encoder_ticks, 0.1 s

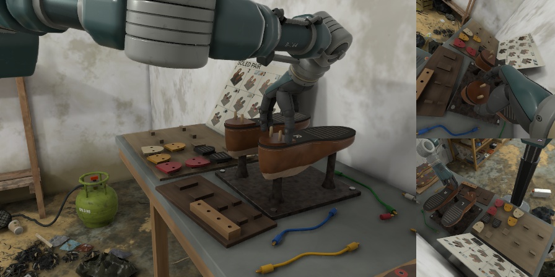R joints 74 65 -80 81 119 -71 -73, 531 -297 999, 0 0 -100, 16 99 0, 71, tips 15 4 125, 23 90 126, 6 90 126, -10 41 65, -21 39 59. Torso joints 766. Base. Camera 51 -860 1226, 46 83 -32, 87 -49 0
2891,2791,1143,2974,3405,1239,1222,71,15,4,125,23,90,126,6,90,126,-10,41,65,-21,39,59,766,0,0,2048

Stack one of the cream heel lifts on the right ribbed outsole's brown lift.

2897,2793,1147,2976,3405,1230,1229,71,15,4,125,23,90,126,6,90,126,-10,40,66,-21,39,59,766,0,0,2048
